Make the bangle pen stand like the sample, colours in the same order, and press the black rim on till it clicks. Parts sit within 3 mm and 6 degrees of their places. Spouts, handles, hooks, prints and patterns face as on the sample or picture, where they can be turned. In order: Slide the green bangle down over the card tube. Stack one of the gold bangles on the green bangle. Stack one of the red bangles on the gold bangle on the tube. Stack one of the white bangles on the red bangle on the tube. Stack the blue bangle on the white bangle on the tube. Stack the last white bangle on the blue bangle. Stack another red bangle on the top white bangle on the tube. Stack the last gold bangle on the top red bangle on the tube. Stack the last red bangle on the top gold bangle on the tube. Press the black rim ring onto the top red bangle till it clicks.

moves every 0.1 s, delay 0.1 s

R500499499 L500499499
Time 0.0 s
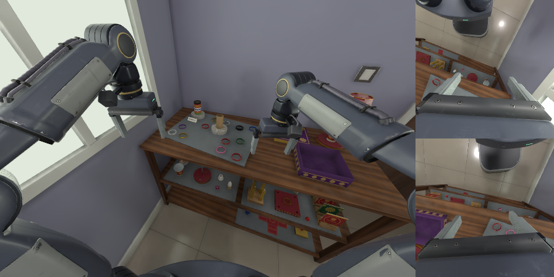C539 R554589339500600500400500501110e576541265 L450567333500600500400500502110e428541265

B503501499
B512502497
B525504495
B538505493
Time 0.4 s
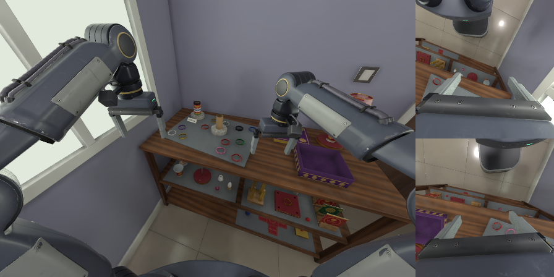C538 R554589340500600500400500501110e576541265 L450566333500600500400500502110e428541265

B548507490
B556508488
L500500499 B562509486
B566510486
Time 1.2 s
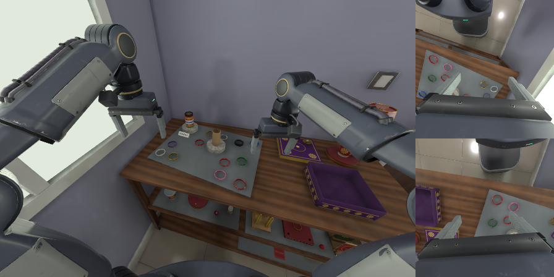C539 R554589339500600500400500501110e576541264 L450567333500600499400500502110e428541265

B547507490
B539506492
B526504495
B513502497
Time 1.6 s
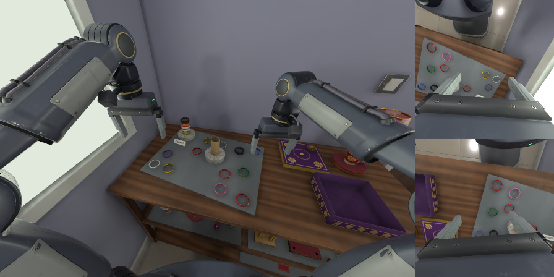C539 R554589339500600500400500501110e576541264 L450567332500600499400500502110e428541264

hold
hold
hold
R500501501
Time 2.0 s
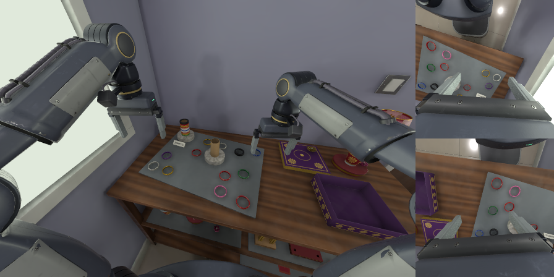C538 R554589339500600500400500501110e576541265 L450567333500600500400500502110e428541265

hold
hold
hold
R496506505498505500500 L499506506499497500500
R493513511496511501494 L499514513497492500495
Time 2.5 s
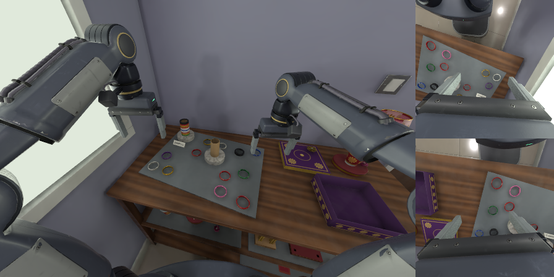C539 R554589339500600500400500502110e576541265 L450567333500600500400500501110e428541265

R490522515493521501500 L499528520494483500500
R491526514492528502490 L500538521492475499490
R491528511490532503500 L500542518490470497500
R493525510490533505493 L500540515490468496486
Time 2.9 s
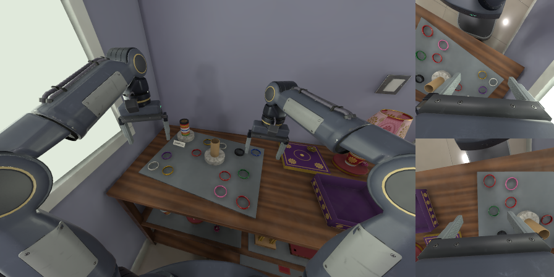C539 R550600346495599488408500538100e572544277 L450582342504599489405500469100e430542274

R494523508491533506500 L501536513490467495500
R495522508492533507495 L501535512490467494495
R495521508493533508500 L500533512491466493500
R495521508494533509496 L500533512492466492496
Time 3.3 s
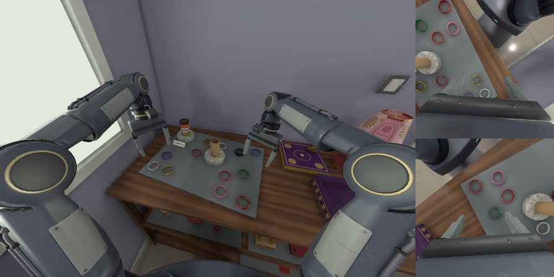C539 R547610349478596482435500576091e572546283 L450597348520596480430500429091e430545281

R495521507495533509500 L500532511494466491500
R496521508496533510496 L500533511495466490495
R497520508497532510500 L499532511496467489500
R497521508498533511495 L499533512497467488496
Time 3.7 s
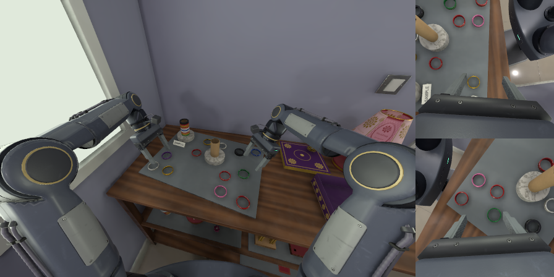C539 R545619353459591490477500597083e574547283 L449610353541590487471500404082e427546282

R496522508500533511500 L499535513499467488500
R497524509501533511496 L498537513500467489496
R497526509502532511500 L497541514501468489500
R497528510503531510500 L497542515502471490500
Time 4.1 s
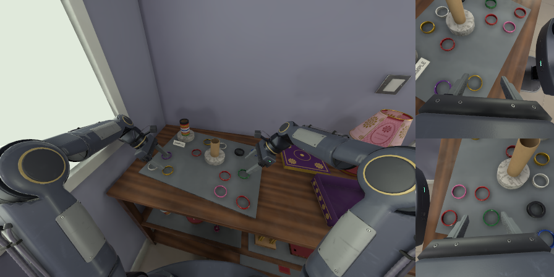C539 R544627357446584509518500598074e577546280 L449624358555583506511500401074e425547281

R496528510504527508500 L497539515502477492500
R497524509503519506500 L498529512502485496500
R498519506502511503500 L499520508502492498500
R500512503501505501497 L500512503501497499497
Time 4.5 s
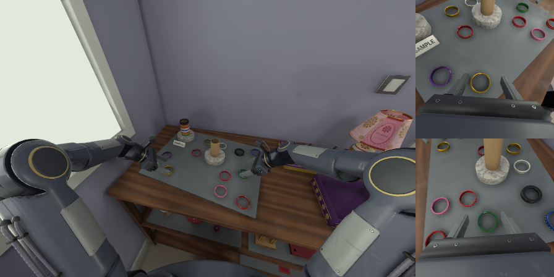C539 R543638361444577531549501587074e579546279 L448638363559577525540499408074e422549284

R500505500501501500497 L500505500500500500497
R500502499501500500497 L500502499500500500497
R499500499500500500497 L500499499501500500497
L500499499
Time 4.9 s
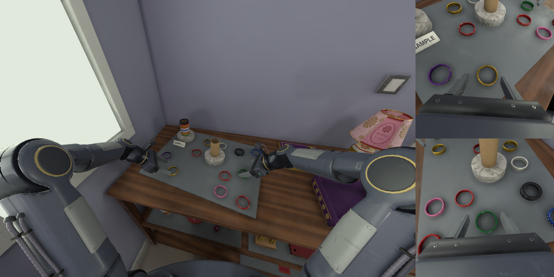C539 R543641361445577533552500586071e579547280 L448641364559577526541500409071e421550286

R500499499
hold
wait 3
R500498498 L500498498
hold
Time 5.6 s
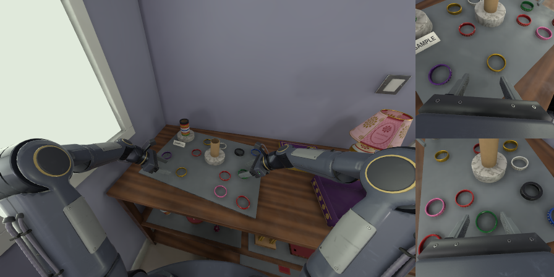C539 R542641361445577533552500586071e579547280 L448641364559576526541500409071e421550285

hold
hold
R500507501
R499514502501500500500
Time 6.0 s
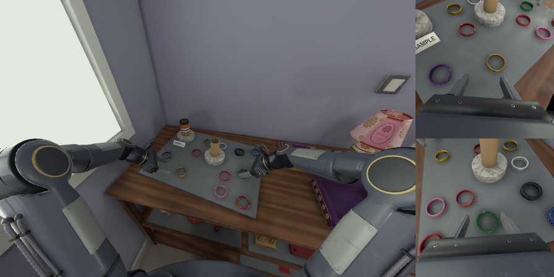C539 R542640361445577533552500586071e579547280 L448640364559576526541500409071e421550285

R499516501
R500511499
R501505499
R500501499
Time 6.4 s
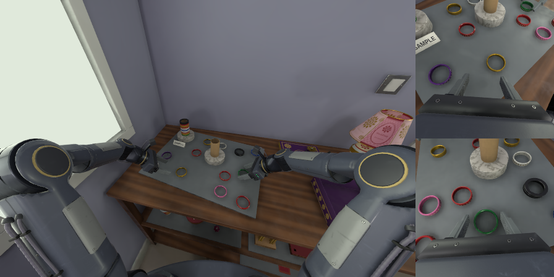C539 R542646361445577533552500586071e580549283 L448640364559576526541500409071e421550285

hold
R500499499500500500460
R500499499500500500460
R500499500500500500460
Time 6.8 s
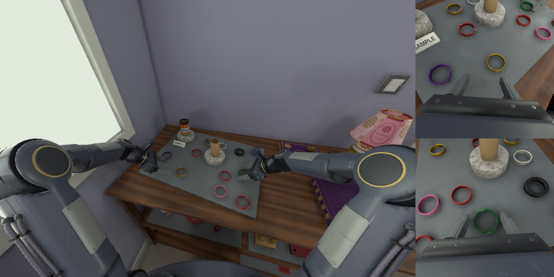C539 R542646361445577533552500586063e580549283 L448640364559576526541500409071e421550285

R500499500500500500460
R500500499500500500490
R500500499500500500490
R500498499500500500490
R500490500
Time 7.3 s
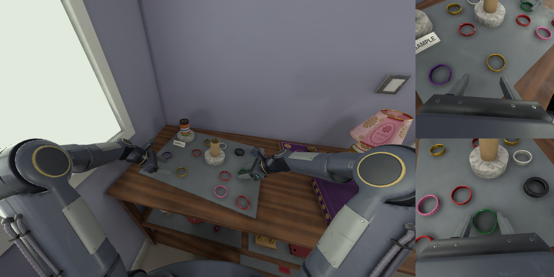C539 R542646361445577533552500586056e580549284 L448640364559576526541500409071e421550285

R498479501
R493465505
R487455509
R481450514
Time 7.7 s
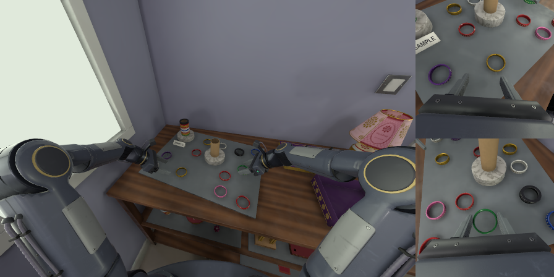C539 R540637363445577533552500586056e578547280 L448640364559576526541500409071e421550285

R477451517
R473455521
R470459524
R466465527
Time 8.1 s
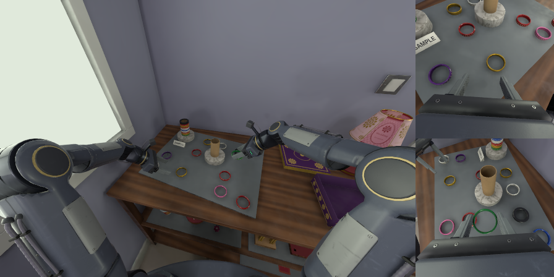C539 R529616372445577533552500586056e572545279 L448640364559576526541500409071e421550285

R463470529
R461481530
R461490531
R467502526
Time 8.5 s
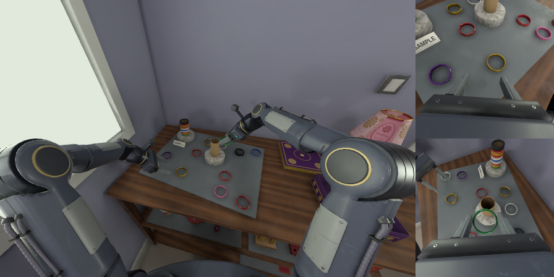C539 R513607384445577533551500586056e562548289 L448640364559576526541500409071e422550285

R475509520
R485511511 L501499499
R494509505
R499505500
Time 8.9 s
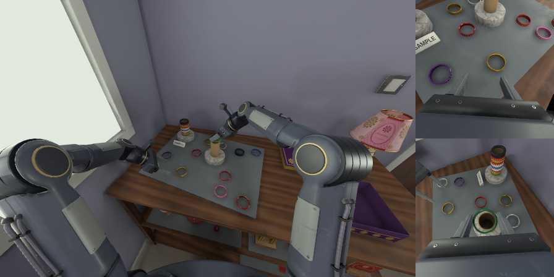C539 R506611390445577533552500586056e558551296 L448640364559576526541500409071e422550285

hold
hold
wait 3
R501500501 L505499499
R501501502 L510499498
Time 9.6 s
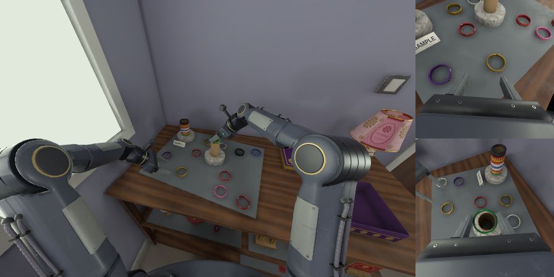C539 R506612390445577533552500586056e558551296 L448640364559576526541500409071e422550285

R501502501 L513499498
R501503500 L515499498
R501506499 L518500498
R500510499 L521501498
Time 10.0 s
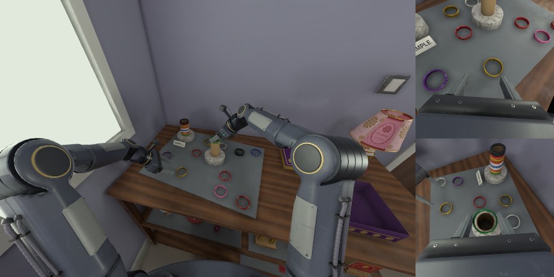C539 R506613391445577533552500586056e558552297 L453640363559576526541500409071e423549285

R500516499 L524502498
R500521499 L523503498
R501527499 L517504498
R501532499 L511505498
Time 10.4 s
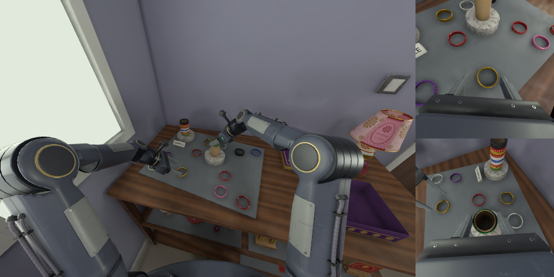C539 R506620391445577533552500586056e558553298 L462642363559577526541500409071e425549285

R500534499 L509505499
R500533499 L508505499
R501527499 L505505499
R501519499 L502505499
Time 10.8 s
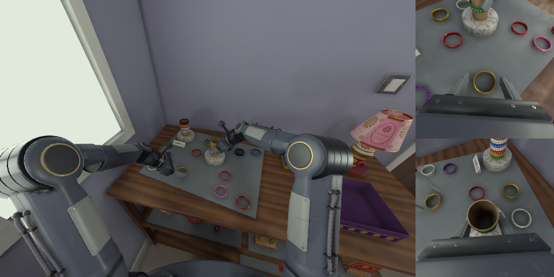C539 R506634391445577533552500586056e558556302 L465644363559576526541500409071e426549287

R500511499 L501505499
R500505499 L500504499
L500502499
R501500499
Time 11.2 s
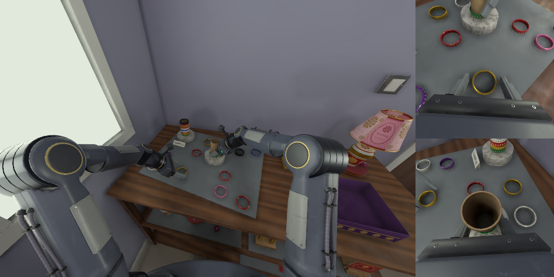C539 R506639391445577533552500586056e559558304 L466646363559576526541500409071e425550288

hold
R500500499500500500516 L500499499499500500460
L500499499499500500460
R500499499 L500500499500500501460
hold
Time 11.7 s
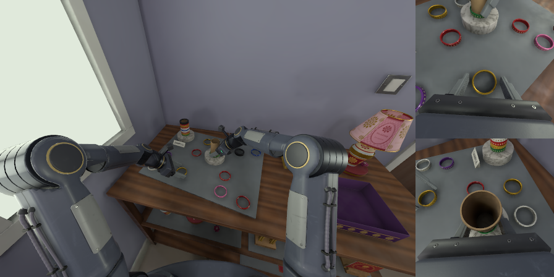C539 R506639391445577533552500586056e559558304 L466646363559577526541499409071e426550289

hold
L500499500500500500460
L501499500500500500490
L501499499500500500490
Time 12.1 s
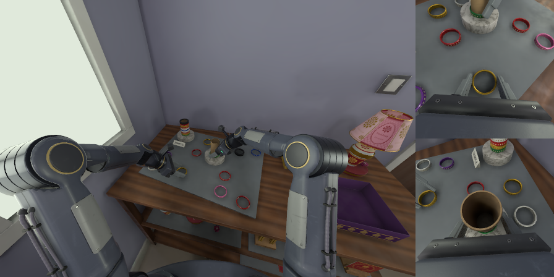C539 R506639391445577533552500586072e559558304 L466646363558577526541500409056e426550289

R504496496 L501495499500500500490
R511491492 L501489500
R520486487 L505480502
R526481483 L511472505
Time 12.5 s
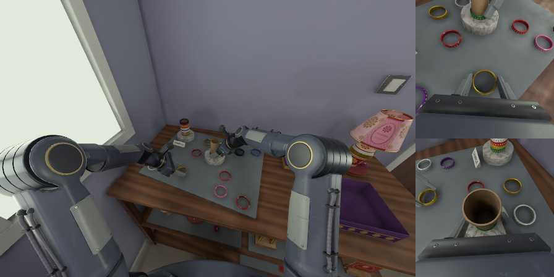C539 R509637389445577533552500586072e562556301 L466644363558577526541500409056e427549287

R523485475500498501500 L518465509
R515494464500495500500 L523460513
R506505455500492500500 L527459516
R499512450500489500500 L529461517501499499500
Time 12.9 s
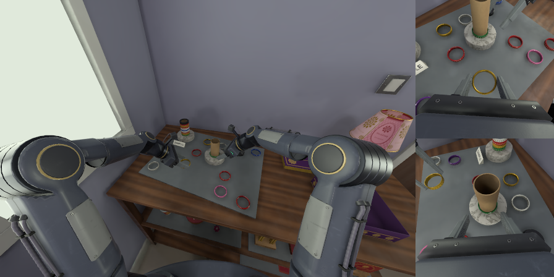C539 R516633380444576532549500587072e567551294 L472631367558577526541500409056e430547285

R500515452500490500500 L532463518
R501513460500492500500 L534466519
R503510473500495500500 L537469521500499500500
R503508486 L538474522
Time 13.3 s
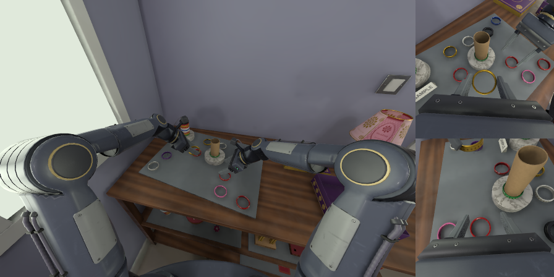C539 R517638361440576525537499593072e573548286 L485616375558577526541500409056e436546287

R501506494 L540479523
R500503498 L539488523
L536496521
R500499499 L528504516
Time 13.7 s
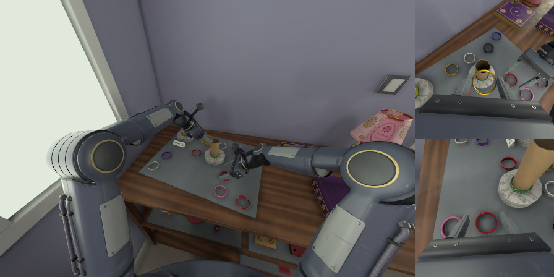C539 R518641358440576523536500593072e574548285 L502608386558577526542499409056e448551297

L518508510
L509509505
L503506501
hold
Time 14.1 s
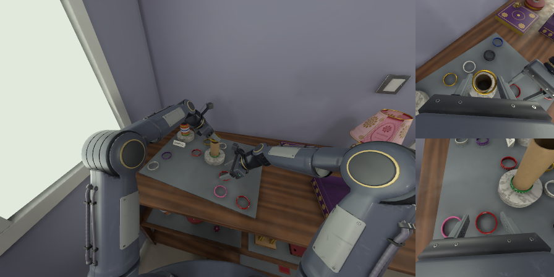C539 R518641357440576523536500593072e574548285 L509611390558577527542500409056e452553301

hold
hold
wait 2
R500502499 L499502499
R500505500499500500500 L500505499
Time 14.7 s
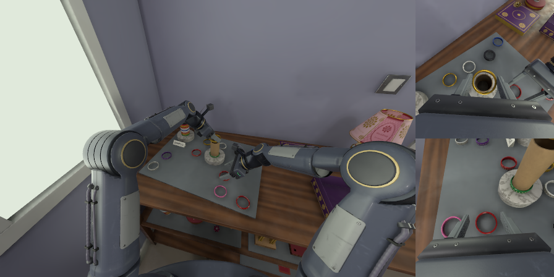C539 R518641358440576523536500593072e574548285 L509612390558577527542500409056e452553301

R500506500 L500509499
R500506500 L500513499
R500506499 L499520499
R500506500 L500527499
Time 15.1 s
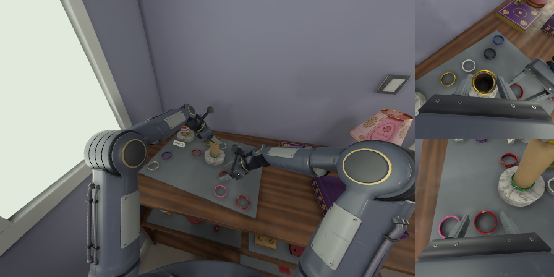C539 R518644358440577522536501593072e574549287 L509618390558577527542500409056e451554302

R500504500 L500534499
R500503499 L500538499
R500503499 L499535499
R500503499 L500525499
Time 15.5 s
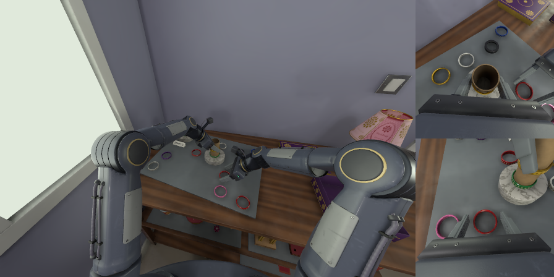C539 R518645358440577522535501594072e574550288 L509631390558577527542500409056e451557305

R500502499 L500514499
R500502499 L500507499
L499502499
hold
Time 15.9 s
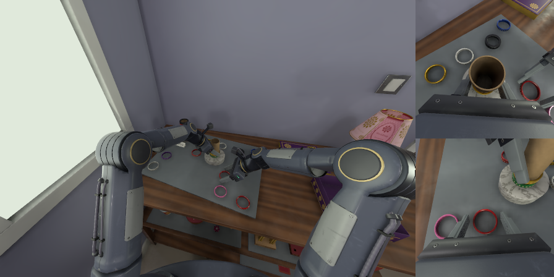C539 R518647358440577522536501593072e575551289 L509637390558577527542500409056e451559307

hold
R500500499500500500460 L500499499500500500516
R500500499500500500460
R499500499500500500460
R499499499
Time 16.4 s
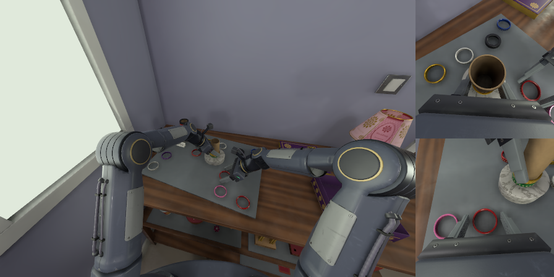C539 R518647358440577522536501593072e575551289 L509637390558577527542500409056e451559307

hold
R500499499501500500460
R500498500501500500490 L499498499
R500490500500500500490 L492494496
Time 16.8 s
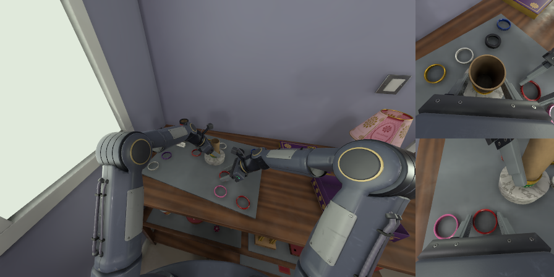C539 R518647358440576523536500593056e575551289 L509637390558577527542500409072e451559307

R500480500500500500490 L484488492
R499466501 L472481487501499500500
R497455503 L463477484500498501500
R496449507500501500500 L454480484499495502500
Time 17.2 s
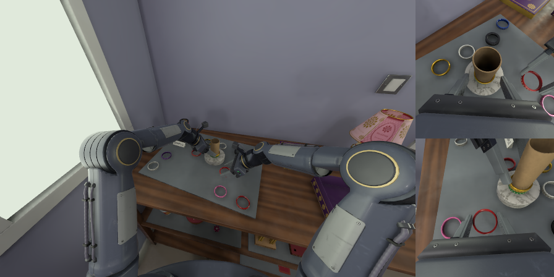C539 R518637359440576523536500593056e574548285 L501631387558577528543500410072e447555303

R495449512 L450487485499493502500
R493451519500501500500 L446496488499490503500
R490455525500501500500 L446502490498488504500
R487461533 L445507492497485504500
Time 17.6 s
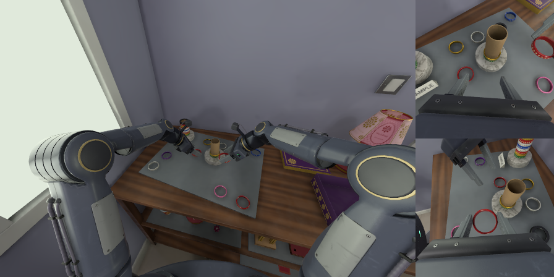C539 R515617365440576524537500593056e571545280 L481627381552579533553501415072e438549293

R486471538500502500500 L447510493497484504500
R484484542 L446513495496484504500
R484496542 L446514494496484504500
R487507535 L446514494496485504500
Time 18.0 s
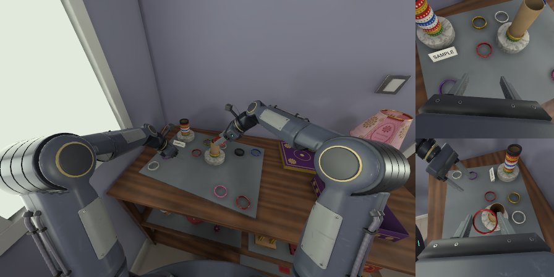C539 R508607383441577524538501592056e562550294 L456633378538584540572500431072e433546286

R491512526 L447514493497486504500
R495512514 L449512493497488503500
R498510506 L452510493497490502500
R500505501 L459508493498492501500
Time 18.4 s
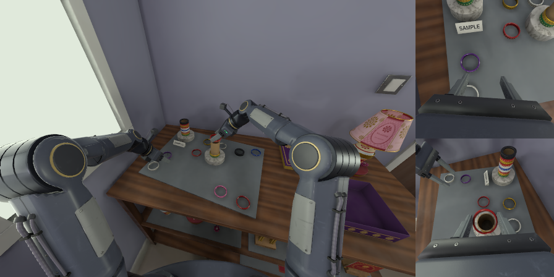C539 R506612390441577525539500592056e559555301 L435638375527587541583500445072e430546284

L470506494499495501500
L482505496
L492505498
L499504499
